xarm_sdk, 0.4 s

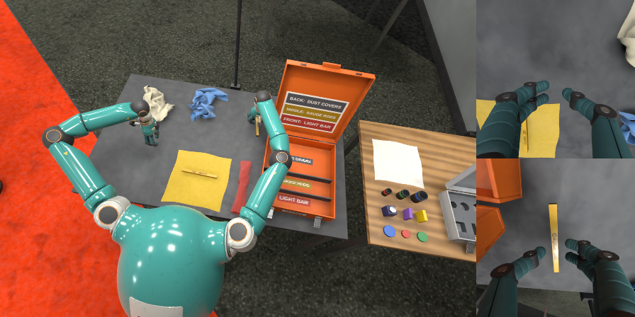R 730 -232 65, 21 1 -98, -17 98 -3, 30, tips 0 -24 146, 12 23 147, -12 23 147. L 492 241 103, 0 -1 -100, 100 0 0, 20, tips 0 19 146, 12 -18 146, -12 -18 147. Base. Camera -67 -209 1124, 46 3 -89, 16 -99 5
right.set_servo_cartesian([729.8, -232.4, 65.0, -178.3, 12.2, -169.7])
right.set_gripper_position(199)
right.move_thumb(0.0, -24.0, 145.9)
right.move_index(11.5, 22.6, 146.8)
right.move_middle(-11.5, 22.6, 146.6)
left.set_servo_cartesian([492.5, 240.5, 103.1, 180.0, 0.4, 90.0])
left.set_gripper_position(134)
left.move_thumb(0.0, 19.0, 145.7)
left.move_index(11.5, -17.9, 146.3)
left.move_middle(-11.5, -18.1, 146.6)
base.move(0.0, 0.0, 0.0)

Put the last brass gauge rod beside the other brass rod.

right.set_servo_cartesian([737.4, -235.0, 62.8, -178.3, 13.1, -171.0])
right.set_gripper_position(200)
right.move_thumb(0.0, -24.2, 145.9)
right.move_index(11.5, 22.7, 146.8)
right.move_middle(-11.5, 22.7, 146.5)
left.set_servo_cartesian([492.5, 240.7, 103.1, 180.0, 0.5, 90.0])
left.set_gripper_position(133)
left.move_thumb(0.0, 19.7, 145.6)
left.move_index(11.5, -18.1, 146.4)
left.move_middle(-11.5, -17.8, 146.5)
base.move(0.0, 0.1, 0.0)
